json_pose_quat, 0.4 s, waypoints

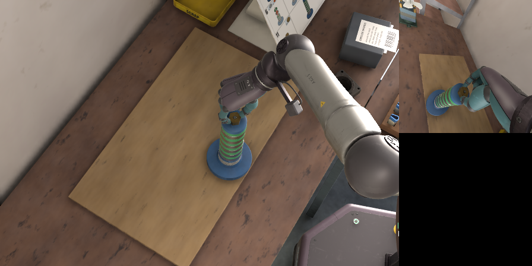R 543 -98 265, 1 1 -100, 91 42 1, 9, tips 10 30 123, 17 64 124, 7 45 62, -10 43 56, -22 42 51. Camera 515 514 1500, 7 -41 -91, -98 -20 1
{"arm": {"position": [0.543, -0.098, 0.265], "rotation": [0.000, 0.538, 0.843, 0.006], "gripper": 0.009, "thumb": [0.010, 0.030, 0.123], "index": [0.017, 0.064, 0.124], "middle": [0.007, 0.045, 0.062], "ring": [-0.010, 0.043, 0.056], "little": [-0.022, 0.042, 0.051]}}

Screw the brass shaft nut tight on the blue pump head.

{"arm": {"position": [0.542, -0.097, 0.263], "rotation": [-0.001, 0.541, 0.841, 0.005], "gripper": 0.014, "thumb": [0.009, 0.026, 0.123], "index": [0.017, 0.068, 0.124], "middle": [0.006, 0.045, 0.063], "little": [-0.021, 0.041, 0.052]}}
